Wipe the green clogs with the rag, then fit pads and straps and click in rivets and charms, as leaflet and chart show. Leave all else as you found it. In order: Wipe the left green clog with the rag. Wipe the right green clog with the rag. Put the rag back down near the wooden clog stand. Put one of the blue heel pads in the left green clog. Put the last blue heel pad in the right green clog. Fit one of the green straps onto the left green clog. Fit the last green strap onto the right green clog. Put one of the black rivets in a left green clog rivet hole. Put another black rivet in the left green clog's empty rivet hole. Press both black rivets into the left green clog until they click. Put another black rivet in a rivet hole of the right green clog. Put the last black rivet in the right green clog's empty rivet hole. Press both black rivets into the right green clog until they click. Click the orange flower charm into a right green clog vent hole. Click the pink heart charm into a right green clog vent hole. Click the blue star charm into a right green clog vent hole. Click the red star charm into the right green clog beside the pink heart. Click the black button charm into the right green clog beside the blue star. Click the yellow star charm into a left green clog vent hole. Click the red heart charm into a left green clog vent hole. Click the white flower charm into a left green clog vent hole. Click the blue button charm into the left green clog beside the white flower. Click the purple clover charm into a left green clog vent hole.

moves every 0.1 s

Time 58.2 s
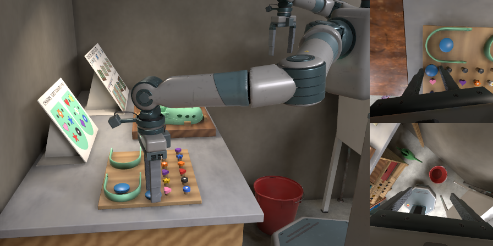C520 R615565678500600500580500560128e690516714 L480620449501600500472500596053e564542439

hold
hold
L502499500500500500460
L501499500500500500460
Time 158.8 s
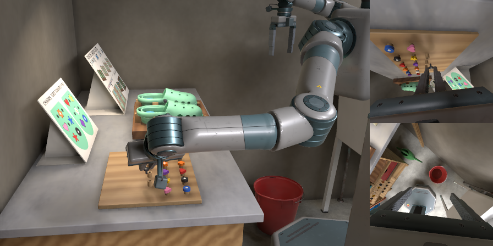C520 R616565678500600500580500560128e690516714 L473606467476564573405500469015e572565441

L477460532488502497500
L477460540487502496500
L479463545486502496500e471465505
L482466550485502496500e467468509
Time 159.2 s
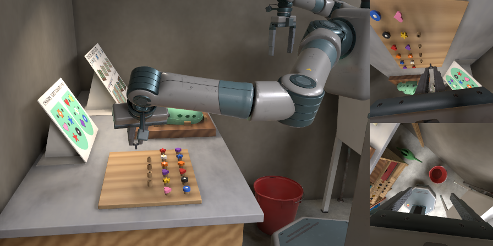C520 R616565679500600500580500560128e690516714 L465594481481576563404500471015e564554442

L484470552484502496500
L487474555483503496500
L490478557482503495500
L493481559482503495500e457474526
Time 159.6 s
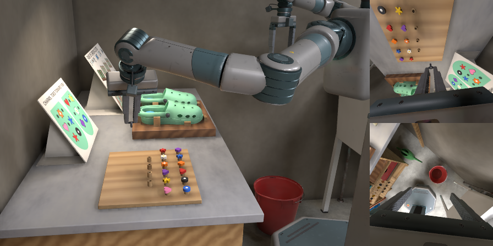C520 R615565678500600500580500560128e690516714 L460585499488588546403500474015e552543446

L495484559481503495500
L496487560481503496500
L498489560480503496500
L500492561480503496500
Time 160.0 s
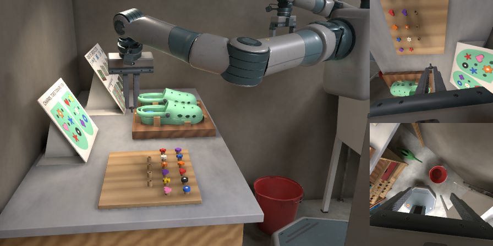C520 R615565679500600500580500560128e690516714 L458581520494597525403500478015e536535458

L502494561480503496500
L503497561480503496500
L505499561480503496500
L507501561480503496500
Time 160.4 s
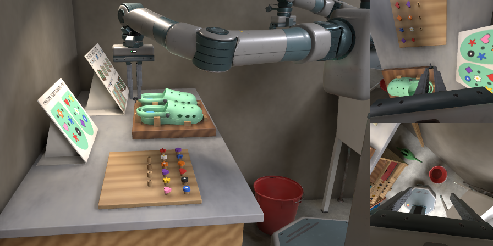C520 R615565679500600500580500560128e691516714 L459581541500600502402500481015e520531477

L509503561480503497500
L510505560480503497500e466493576
L512508560481503497500e471493578
L514511559481503498500e476495579
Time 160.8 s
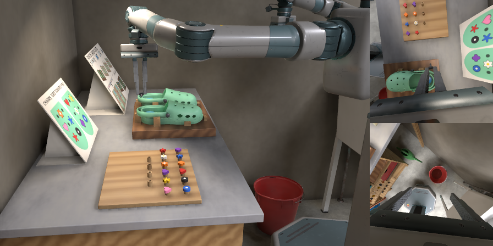C520 R615565679500600500580500560128e691516714 L462583561504598479401500485015e507529501

L517514558482503498500e481492581
L520517556482503498500e487486581
L522520554483503498500e492482583
L525524550484503499500e498481580
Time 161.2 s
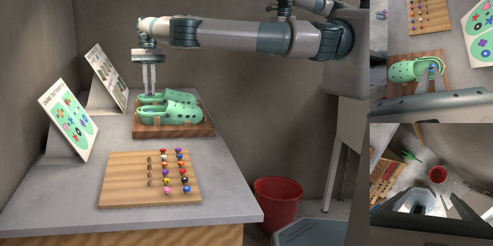C520 R615565679500600500580500560128e690516714 L468590580505591458401500488015e502525528

L527528547485502499500e503486579
L528531540487502499500e505498572
L528532533489502499500e506510562
L526529524491501499500e506516548
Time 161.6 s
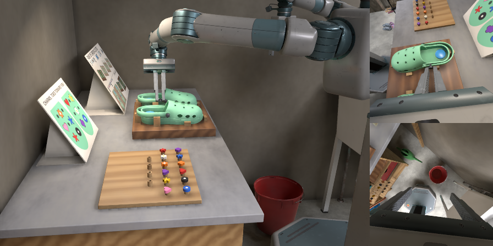C520 R616565679500600500580500560128e690516714 L477601594505583444400500491015e503522552

L521523517493501500500e506515536
L514513509
L507506504
hold
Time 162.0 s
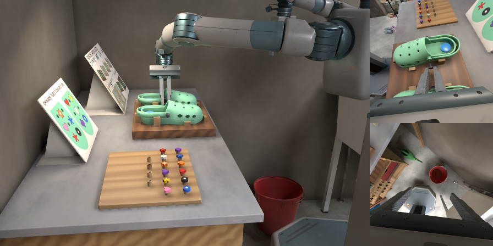C520 R616565679500600500580500560128e690516714 L481606597505580440400499491015e504526560

hold
hold
hold
L503499495500501500500
L504500490500501499500
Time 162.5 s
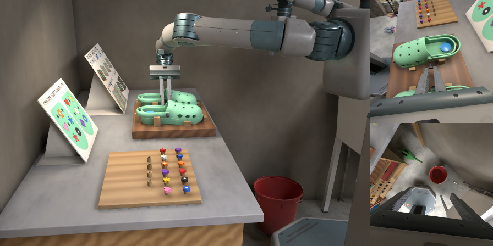C520 R616565679500600500580500560128e690516714 L482606597505580440400500492015e504526560

L504500487
L503500488
L502499490
L502499491
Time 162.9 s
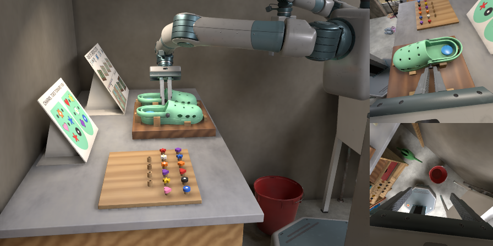C520 R616565678500600500580500560128e690516714 L482606593505580440400500492015e504526556

L502498491
L502498491
hold
hold
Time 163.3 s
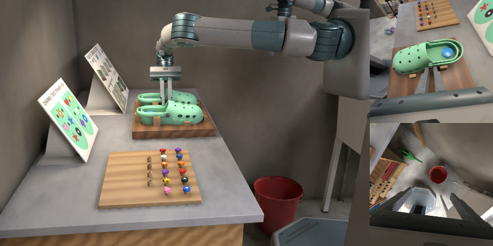C520 R616565679500600500580500560128e690516714 L482606591505580440400500492015e503525553

hold
L501499499500500500516
hold
hold
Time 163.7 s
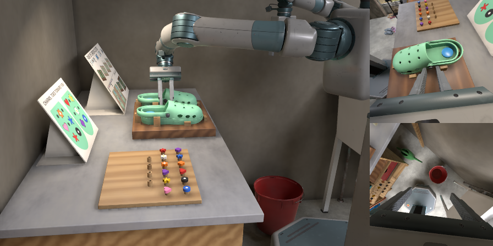C520 R616565679500600500580500560128e690516714 L482606591505580440400501492031e503525553

hold
L502498501
L501496507
L501492512
L500485513
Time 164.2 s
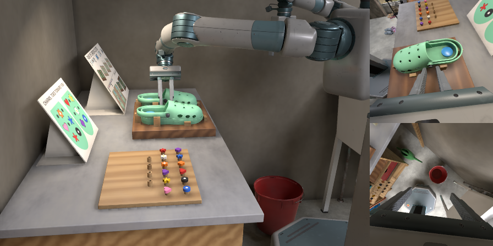C520 R615565678500600500580500560128e690516714 L482606592505580440400501492031e503525555

L501479509e503488513
L501482504e503486508
Le502491506
hold
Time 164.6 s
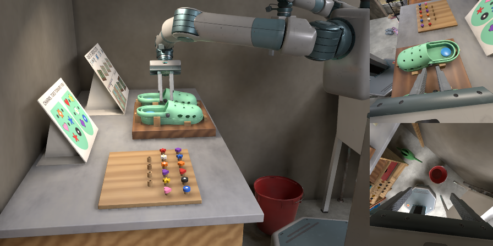C520 R616565678500600500580500560128e690516714 L482600595505580440400501492031e504521557

L501498500
hold
hold
L502496499504501501540
L501493499508503501540
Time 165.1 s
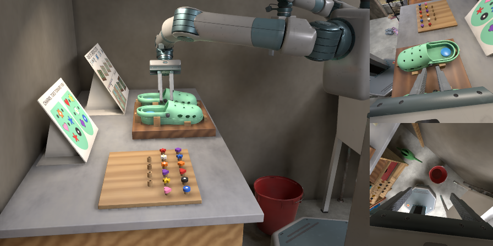C520 R616565679500600500580500560128e690516714 L482600595505580441400500492031e504521556

L501489498514505501540
L501487498517507500540
L501484498520508500540
L501484498521509499526
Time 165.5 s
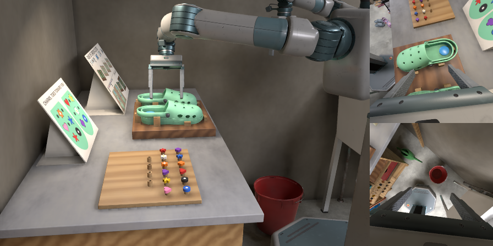C520 R616565678500600500580500560128e690516714 L482597594500590456400500500111e503518543

L501483498521510499500
L502483498521511498500
L502482498520512498500
L502480497519513497500
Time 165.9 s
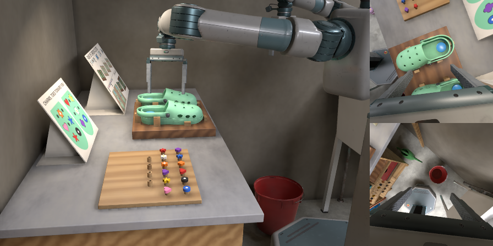C520 R615565678500600500580500560128e690516714 L482591594498598480401500513126e503517525

L502479496517516497500
L502477495514518496500
L502476493510520497500
L502476492506522498500
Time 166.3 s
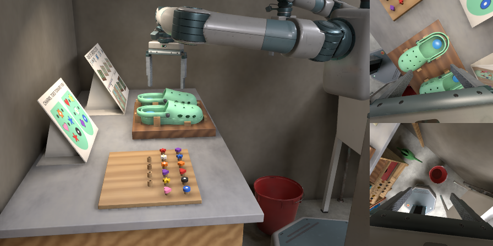C520 R615565678500600500580500560128e690516714 L482584592499600497405500533126e505519512

L502476490503523499500
L502478489501523499500
L502481485500523500500
L503486483500523500500
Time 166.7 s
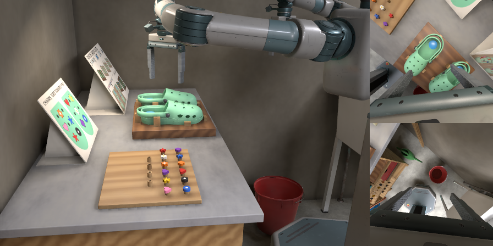C520 R616565679500600500580500560128e690516714 L482577588500600501418500557126e507519507

L503494481500524500500
L503501481500524500500e504503486
L503509482499524500500e504503487
L502515484499523500500
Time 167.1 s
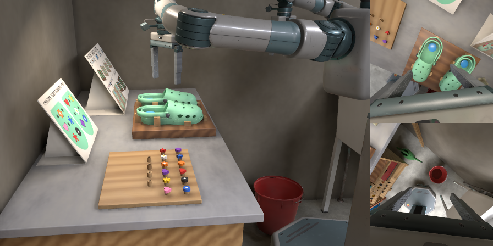C520 R615565678500600500580500560128e690516714 L483576582500600501437500578126e508520501

L503520487499523501500
L502522490499523501500
L502525491499524502500
L502527492499524502500
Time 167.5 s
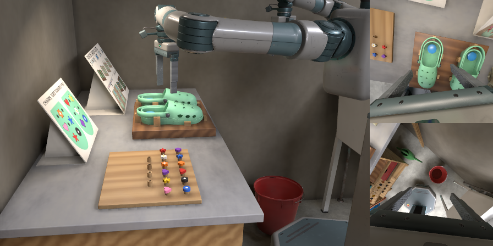C520 R615565678500600500580500560128e690516714 L483584578499600499461500592126e509523497

L502528494500523501500
L502528495500520500500
L502524497501517499500
L502519498501513498500
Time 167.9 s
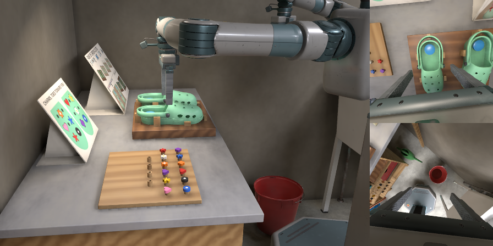C520 R615565678500600500580500560128e690516714 L483594577499600500485500599126e510526495

L501511498
L501505499
L501500499500501500500
L502499500
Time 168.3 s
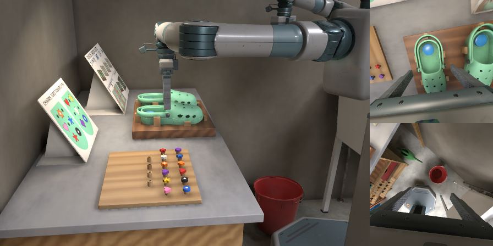C520 R615565678500600500580500560128e690516714 L483597576500600500492500600126e510527495

hold
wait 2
L501508500
L502517499500499500500
L502524499
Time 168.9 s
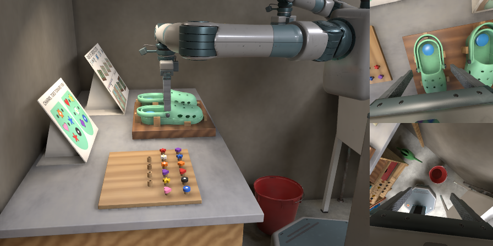C520 R616565679500600500580500560128e690516714 L483600576500600500492500600126e510527495

L502523499
L502515500
L501507500
hold
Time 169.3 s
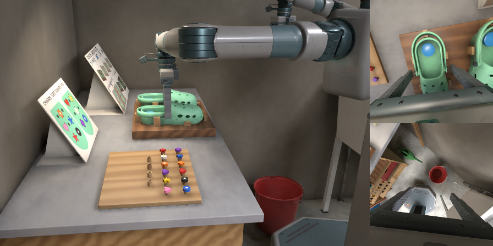C520 R615565678500600500580500560128e690516714 L484606576501600500491500600126e510529495

hold
hold
L501499500500500500460
L502499499500500500460
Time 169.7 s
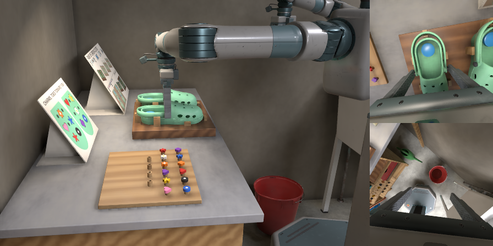C520 R616565678500600500580500560128e690516714 L484606576501600500491500600109e510529495

L502498500500500501460
L502499500500500501460
L502499500500500500460
L502499500500500500460
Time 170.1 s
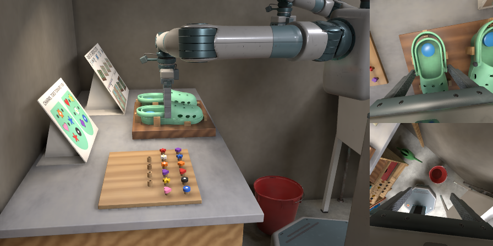C520 R615565678500600500580500560128e690516714 L484606576500600500491500600109e510529495

hold
hold
hold
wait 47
L501499500500500500513
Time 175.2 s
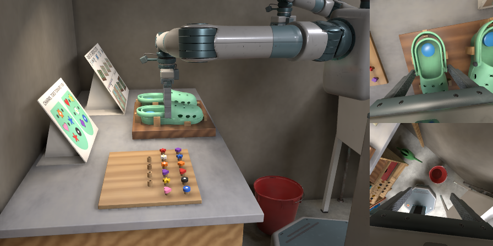C520 R615565678500600500580500560128e690516714 L484606576500600500491500600109e510529495

hold
hold
hold
L501492499
L501482499
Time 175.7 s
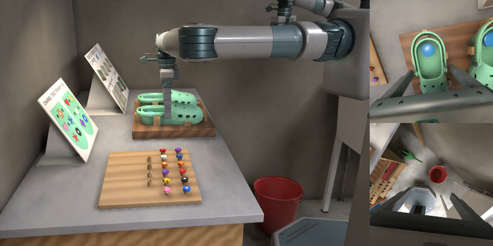C520 R615565679500600500580500560128e690516714 L484606576500600500491500600122e510529495

L501473500
L502469500
L502474500
Le499494504
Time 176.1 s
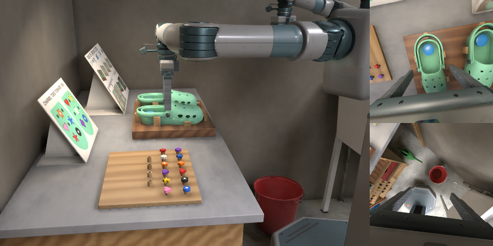C520 R616565678500600500580500560128e690516714 L484597576500600501491499600122e510527495

L501493499
hold
hold
hold
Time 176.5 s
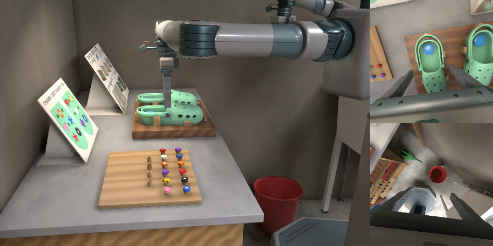C520 R615565679500600500580500560128e690516714 L484596576500600500491500600122e510526495

L502494489500500500460
L502489477500499500460
L502487459500499500460
L502488446500499500460
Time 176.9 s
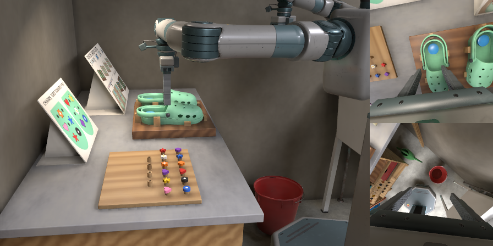C520 R615565679500600500580500560128e690516714 L484593570500600500491500600064e513528489

L503494437500500500466
L503500432
L504505431
L503508430e535524457
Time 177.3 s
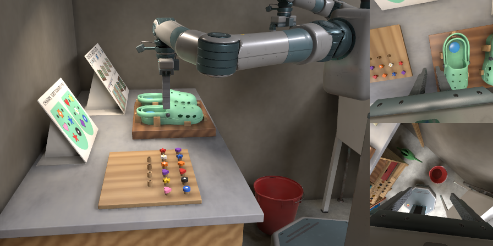C520 R615565678500600500580500560128e691516714 L484593548500600501491499600030e523534472

L503511431499499500500
L503514432
L503516432
L503518432e539520468
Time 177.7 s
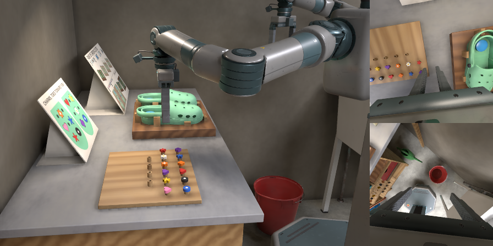C520 R615565678500600500580500560128e691516714 L485597524500600501490499599030e537542458

L503519432e539519471
L503522434e538517474
L503524438e535514478
L503525443e532510481
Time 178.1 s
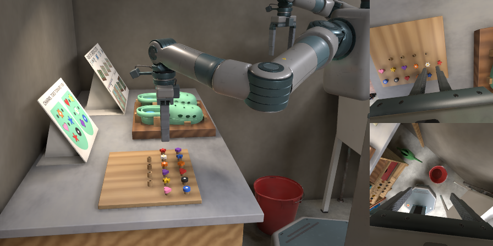C520 R616565678500600500580500560128e691516714 L485605502500600501490499599030e551549448

L503523454499499500500e524509487
L502519466
L502512480
hold
